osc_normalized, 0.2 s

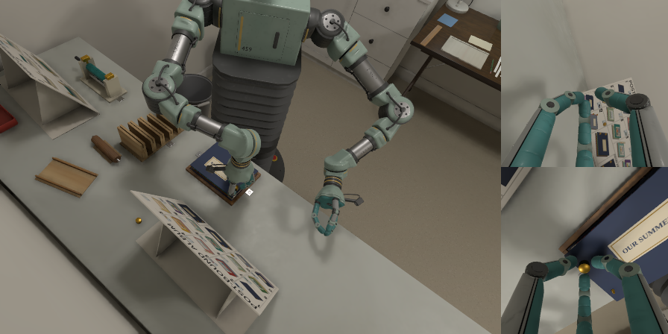R 514 -6 52, 0 0 -100, -96 27 0, 25, tips 0 -21 147, 18 10 147, -18 10 146. L 643 285 89, 98 -17 -8, 11 16 98, 12, tips 0 27 147, 8 -4 147, -5 -3 145. Base. Camera 1060 -15 968, -57 4 -82, -10 99 12

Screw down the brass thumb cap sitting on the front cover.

[0.001, 0.000, -0.003, 0.001, 0.002, 0.669, 0.64, 0.000, 0.000, 0.000, 0.000, 0.000, 0.000, 0.000, 0.000, 0.000, 0.000, 0.000, 0.000, 0.000, 0.000, 0.000, 0.86, 0.000, 0.000, 0.000, 0.000, 0.000, 0.000, 0.000, 0.000, 0.000, 0.000, 0.000, 0.000]
